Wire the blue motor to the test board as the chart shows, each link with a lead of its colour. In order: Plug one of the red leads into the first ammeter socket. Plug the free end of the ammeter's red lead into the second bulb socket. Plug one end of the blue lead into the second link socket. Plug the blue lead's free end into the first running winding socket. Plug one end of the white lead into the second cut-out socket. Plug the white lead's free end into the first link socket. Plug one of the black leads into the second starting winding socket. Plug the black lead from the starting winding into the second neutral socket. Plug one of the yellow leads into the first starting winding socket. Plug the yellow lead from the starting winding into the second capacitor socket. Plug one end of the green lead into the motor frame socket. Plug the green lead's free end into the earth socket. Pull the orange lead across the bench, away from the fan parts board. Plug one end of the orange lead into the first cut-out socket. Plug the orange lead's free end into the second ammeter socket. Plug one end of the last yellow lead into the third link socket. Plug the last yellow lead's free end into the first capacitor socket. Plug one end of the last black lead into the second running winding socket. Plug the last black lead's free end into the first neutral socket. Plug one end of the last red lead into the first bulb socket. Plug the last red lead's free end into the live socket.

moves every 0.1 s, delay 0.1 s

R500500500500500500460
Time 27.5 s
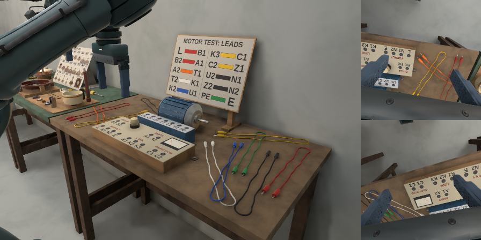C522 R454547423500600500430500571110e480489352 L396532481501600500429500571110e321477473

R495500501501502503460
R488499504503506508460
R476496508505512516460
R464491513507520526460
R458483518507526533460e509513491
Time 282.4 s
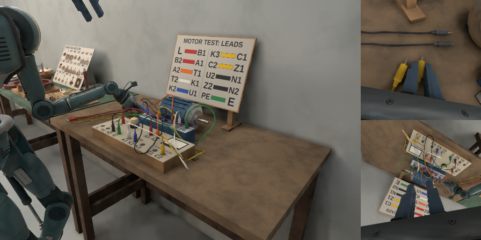C522 R451499412530588538405530507020e402485332 L458612551574566512516500401011e354587505

L501479499502502500500e506499499
L501468497507506501500e509498499
L501461495514511503500e510498504
L501459492519516505500
L501459488522519505500
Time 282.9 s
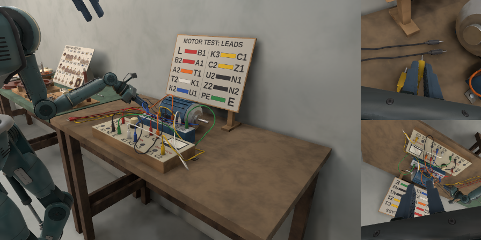C522 R451499412530588538405530507020e402485332 L458597550573567513504515401011e358587507

L501460484523520505500
L501463478523520506500
L501467473523520506500
L501472467523520506500e510494520
L501478463522520506500e511494518
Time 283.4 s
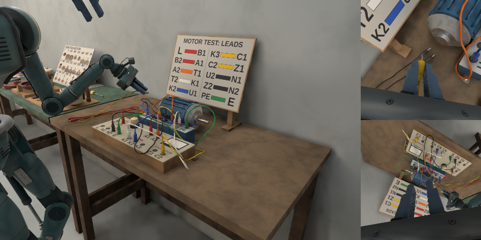C522 R451499412530588538405530507020e402485332 L459578540571569515470549419011e361585516

L502486460522520506500e511494513
L502493457522521506500e511495509
L501497456521521506500e512495507
L501500457521521506500e514494505
L501501457521521506500e517493502
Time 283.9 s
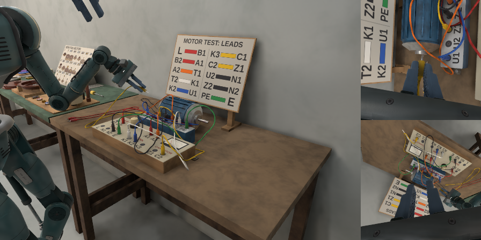C522 R451499412530588538405530507020e402485332 L460571516569571518436570468011e369581524

L501502456521521507500e520492499
L501501456521521507500e523491497
L501501457521521507500e524490494
L501501457521521507500e524490491
L501501457521521507500e525488489
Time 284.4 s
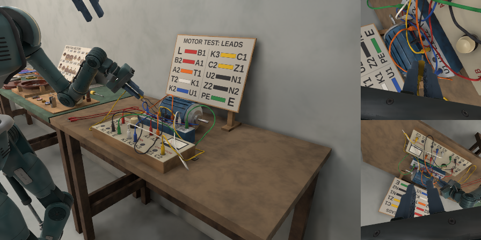C522 R451499412530588538405530507020e402485332 L461572493566572520425562524011e381576522

L501501457521521507500e525487487
L501501458520522507500e525487484
L501503458520522507500e524486482
L501506459520522508500e522485481
L502510459520522508500
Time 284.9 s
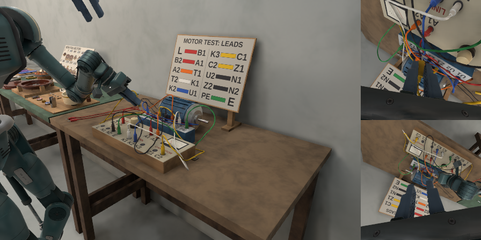C522 R451499412530588538405530507020e402485332 L462573472564573521436536568011e392570515

L504515462519522507500
L505522467517519507500
L506528473513515505500
L506530481508510503500
L505529490
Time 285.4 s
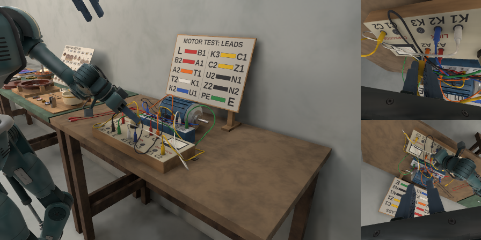C522 R451499412530588538405530507020e402485332 L464583453562575523463502593011e399565505

L503522496
L502515499e499501502
L501508500500500500500e501499502
L501503501
hold
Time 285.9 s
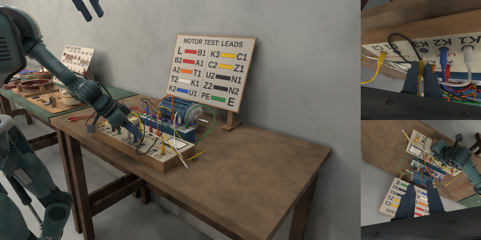C522 R451499412530588538405530507020e402485332 L466593451562575523467499594011e398566503

hold
hold
L501503501
L501506501
L500506501500500499500
L500504500
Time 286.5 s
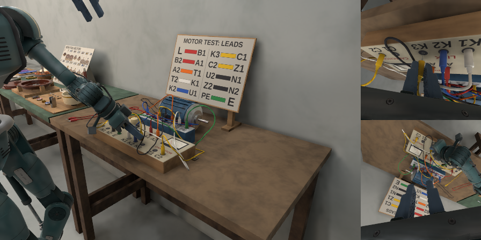C522 R451499412530588538405530507020e402485332 L466595451562575523467499594011e398566504

L500505500
L500506500
L500508500
L499509500
L499511500
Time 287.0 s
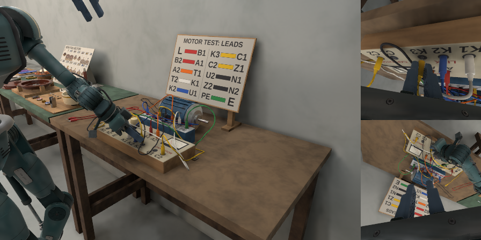C522 R451499412530588538405530507020e402485332 L466598451563574523467499594011e397567504

L499512500
L499513500
L499515500
L499514500
hold
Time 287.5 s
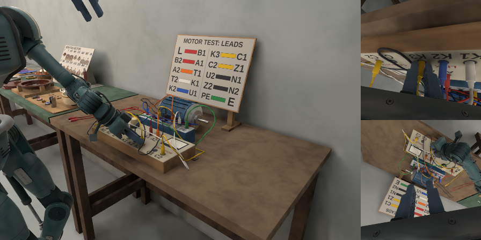C522 R450499412530588538405530507020e402485332 L467600451565573523467499594011e396568504

L499507500
L499503500
L499501500
L498499500
hold
hold
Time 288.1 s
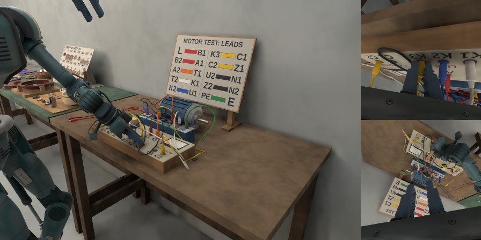C522 R451499412530588538405530507020e402485332 L467600451563574523467499594011e396568504

L498499499500500501510
L498499499500500501509
hold
hold
L500499500
L496495499
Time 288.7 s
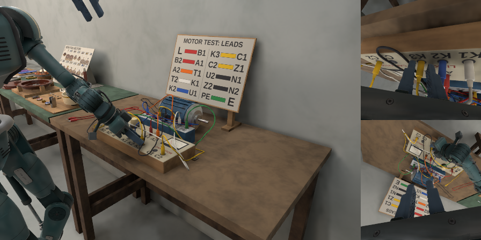C522 R451499412530588538405530507020e402485332 L466599451563575523467499594020e396568504

L491488497
L485477495
L482466495501501500500e506494498
L485458498505504501500e513488499
L491457506510509503500
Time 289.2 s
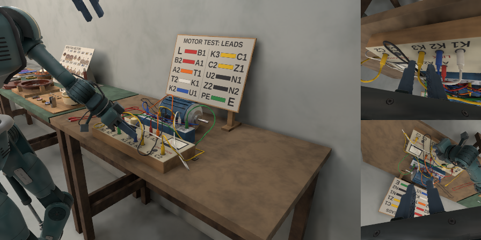C522 R451499412530588538405530507020e402485332 L460589449563575522468499595020e397567503

L494466522516514505500
L495477539521518507500
L495486548523520508500
L495492551523520508500
L495496551523520508500e500481550
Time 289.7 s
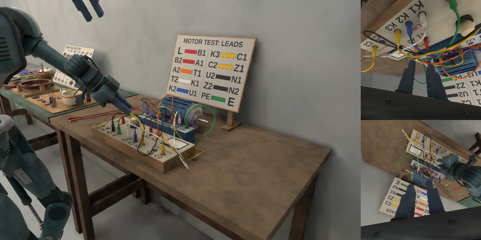C522 R451499412530588538405530507020e402485332 L456573463562574528496468595020e404559515

L495498551523520509500e497479550
L495499551522520510500e493479548
L495500550522519510500e489479546
L495499549522519510500
L495499549522519511500
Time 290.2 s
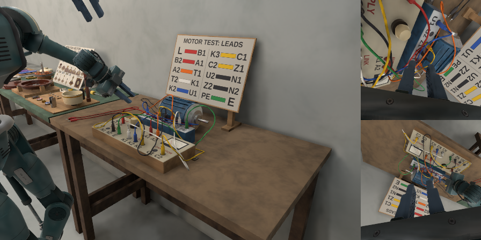C522 R451499412530588538405530507020e402485332 L453572491560572535537436568020e400548542

L495499550522519512500
L496498550522520512500
L496498549522520512500
L495499549522519512500
L495501549521519513500
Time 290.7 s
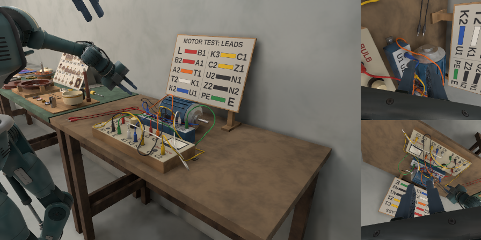C522 R451499412530588538405530507020e402485332 L450570520558570542572432514020e385532567

L496504549521519513500
L496510546521518514500
L497517544522518514500
L499526538521519514500
L499534532520519515500e489496505
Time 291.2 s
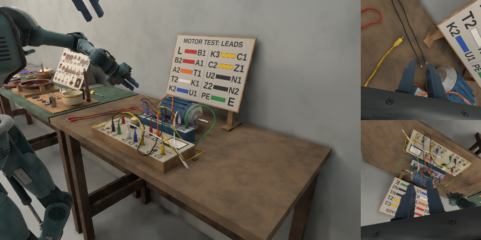C522 R451499412530588538405530507020e402485332 L447575543555568549583454469020e372526575

L500539525521518515500
L501540517520517515500
L501537509516514513500
L502530505511511509500
L501521502506506505500
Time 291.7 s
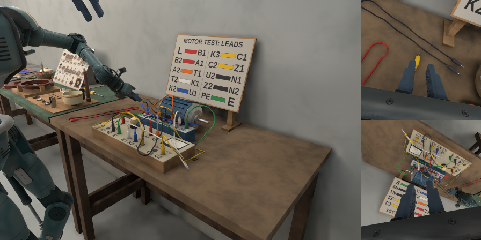C522 R451499412530588538405530507020e402485332 L447594556553565555575495434020e371528575

L500513501
hold
L500502500
hold
hold
L507501506
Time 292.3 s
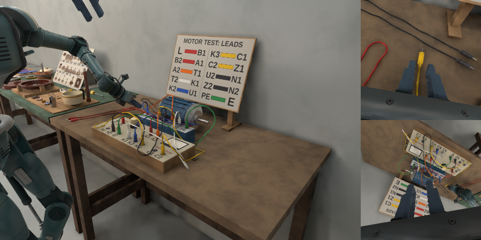C522 R451499412530588538405530507020e402485332 L447601556553564555571502430020e373530574

L515503513
L518510516500499500500
L516517515
L510518509
L503515503500500499500
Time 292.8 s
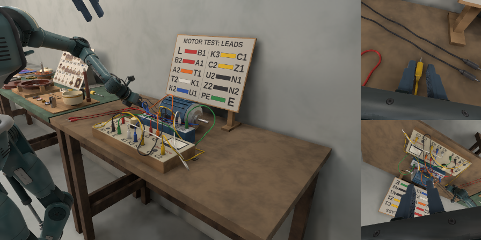C522 R451499412530588538405530507020e402485332 L454605562552565556572502430020e375532572

L500511500
L499509499
hold
L500502500
hold
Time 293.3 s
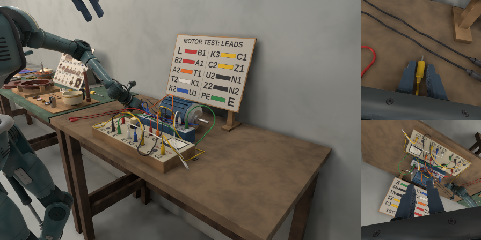C522 R451499412530588538405530507020e402485332 L455611563553564556572501430020e376534571

hold
L500502500500500501480
hold
hold
hold
L498497502
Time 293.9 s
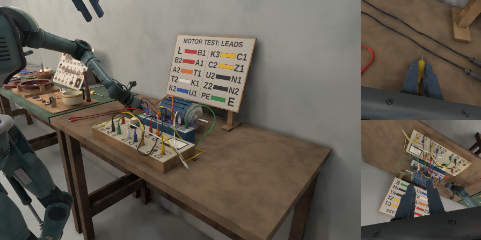C522 R451499412530588538405530507020e402485332 L455611563553564556572501430011e377534571

L498487501
L501470499497499498500
L501455496492496495500
L502446491486493492500e486477512
L503443485480490489500e486476511
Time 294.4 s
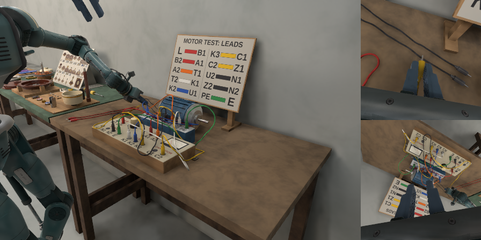C522 R451499412530588538405530507020e402485332 L455596562554566552574492434011e373529574

L505446475475487488500
L506454464474486489500
L508466454474486490500
L510479446474486491500
L510491442474486492500
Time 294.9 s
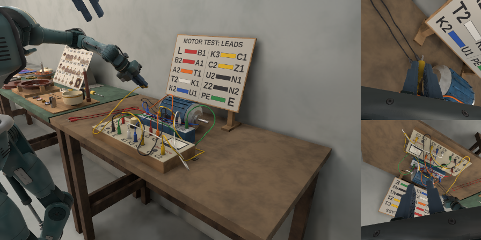C522 R451499412530588538405530507020e402485332 L458572543559573534581451467011e371522576

L510498439473485493500
L511501439473485495500e531513479
L511502439473485496500
L511501438473485497500
L510502438472484498500
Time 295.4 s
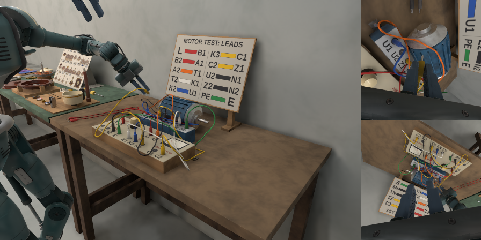C522 R451499412530588538405530507020e402485332 L466571507561578511575438524011e391531563

L510502438472484499500
L510502438473484500500
L510501437473484502500e521520462
L510501438473485503500e518518461
L511504438473485504500e514521459
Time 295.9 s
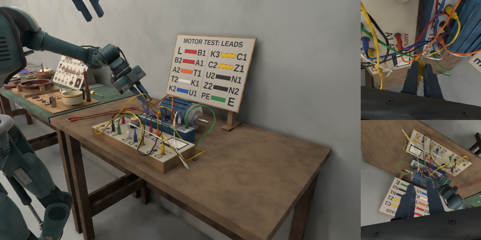C522 R451499412530588538405530507020e402485332 L471572476561579492562460567011e401541547

L511509438473485505500e510523456
L511516442476486506500
L510527449482489505500
L509534461489494503500
L507536477495498501500
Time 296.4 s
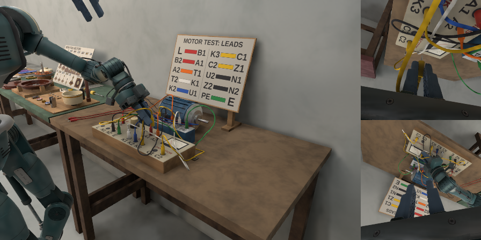C522 R451499412530588538405530507020e402485332 L477582445558577474544497590011e406552524

L504531490
L502521496
L501511499
hold
hold
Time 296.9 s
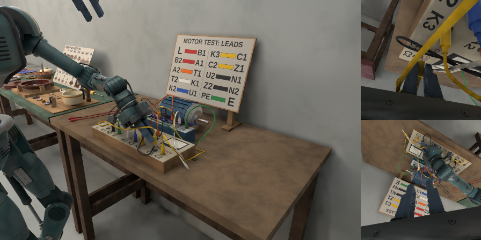C522 R451499412530588538405530507020e402485332 L479594441558576472543500590011e404558517

hold
L500504501
L499506501
L493506501
L487503501
L484501502
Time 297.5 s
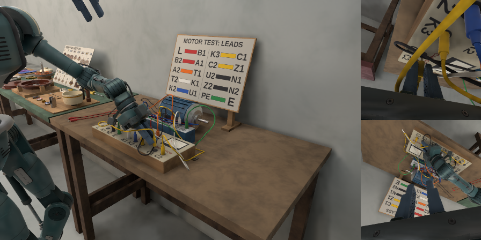C522 R451499412530588538405530507020e402485332 L478596441558576472543500590011e403559517

L485500502e496503508
L489500501e498501506
L495500500
L505500499
L515499499
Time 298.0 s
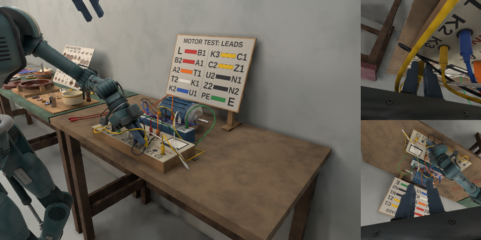C522 R451499412530588538405530507020e402485332 L472596442558576473543499590011e401560520

L519497499
L516497499
L510497499
hold
hold
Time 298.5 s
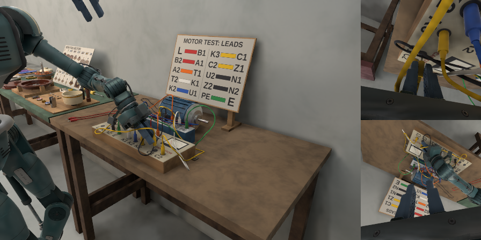C522 R451499412530588538405530507020e402485332 L479595441558577472543500590011e404558517

hold
L499502500500500499500
L499503499501500499500
L499503499
L500503499
L500505500
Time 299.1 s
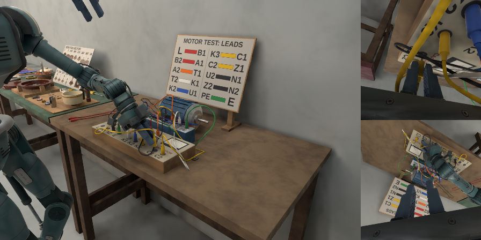C522 R451499412530588538405530507020e402485332 L479596441559576473543498590011e404558517

L500506500
L500508500
L500510500
L500508500
L500506500
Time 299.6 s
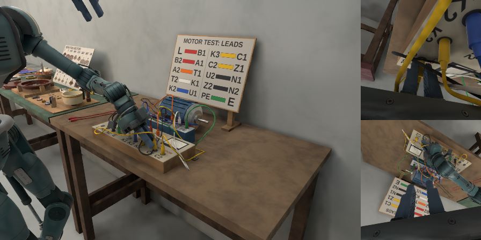C522 R451499412530588538405530507020e402485332 L479599441559576473543498590011e403559517

hold
hold
L500503500500500501510
L500500500500500501508
L501497500
L503494499
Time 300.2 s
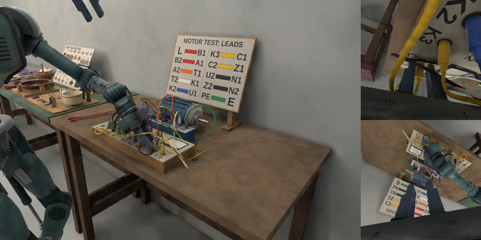C522 R451499412530588538405530507020e402485332 L479598441559576473543498590019e403559517

L506497497
L509501496
L507506497
L502510499
L496508501
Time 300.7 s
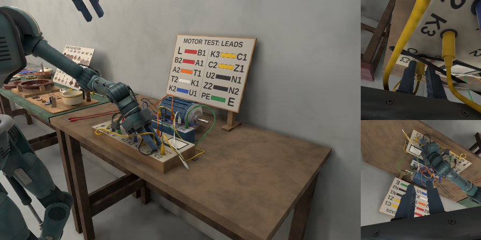C522 R451499412530588538405530507020e402485332 L482599440559576473543499590019e404558514

L493503503
L492501504
L491500505
L493498504
L497496502
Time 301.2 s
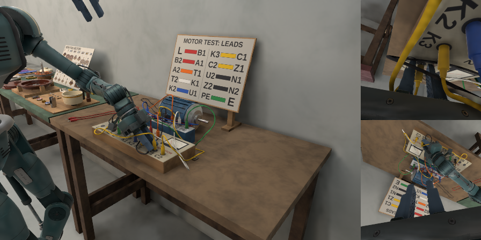C522 R451499412530588538405530507020e402485332 L478600441559576473543498590019e402560516

L500494500e503496502
L501493499e504495501
L502495499
L503498498
hold
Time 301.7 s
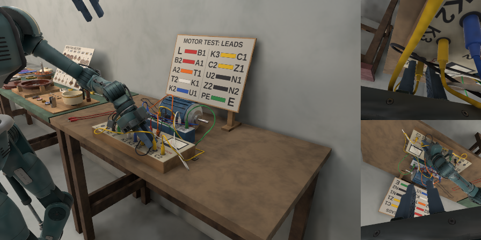C522 R451499412530588538405530507020e402485332 L478598441559576473543499590019e403559517

hold
hold
L501500500500500500481
hold
hold
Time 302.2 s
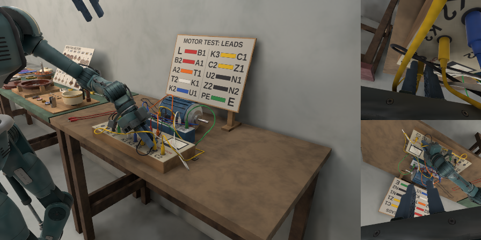C522 R451499412530588538405530507020e402485332 L479598441559576473543499590012e403559517

L500500500
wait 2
L500502500
L500504500
L500508500
L500511500
L500514500
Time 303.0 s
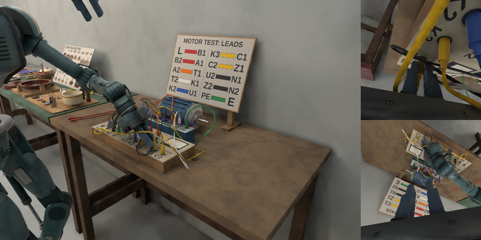C522 R450498412530588538405530507020e402485332 L479598441560575473543498590011e403559517

L500516500
hold
hold
L499508501
L499504501
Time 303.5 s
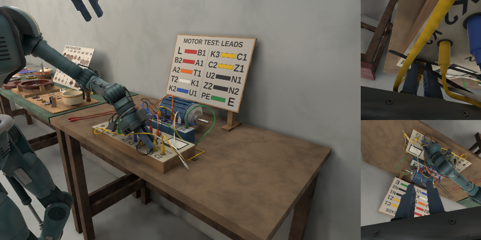C522 R450499412530588538405530507020e402485332 L479599441560575472543498590011e402560517

L499502500
L499501500
hold
hold
L499500500500500501510
L499500501500500501509
